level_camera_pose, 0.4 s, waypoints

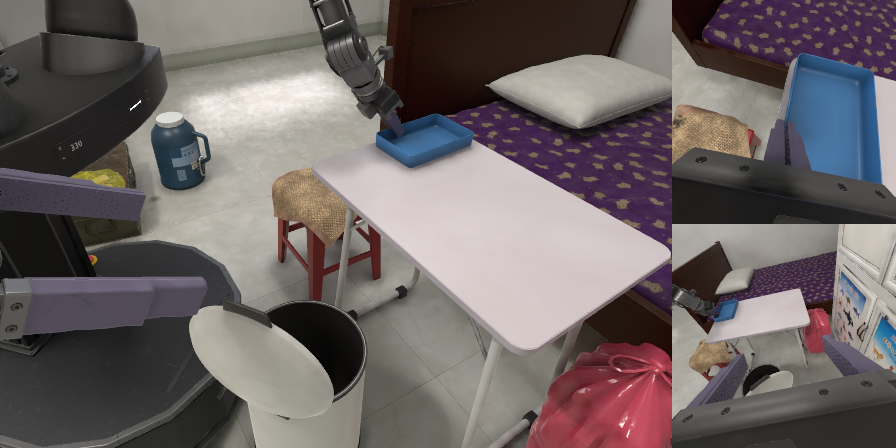R -129 216 247, 70 50 51, 59 0 -81, 110. L 152 504 1004, 49 81 33, 56 0 -83, 3. Camera 1082, 1 62 78, 100 -1 0
R468554312570550551559500419110 L538626501549581533556500417003

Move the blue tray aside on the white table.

R468554312570549551559500419110 L538625501549581533556500417000
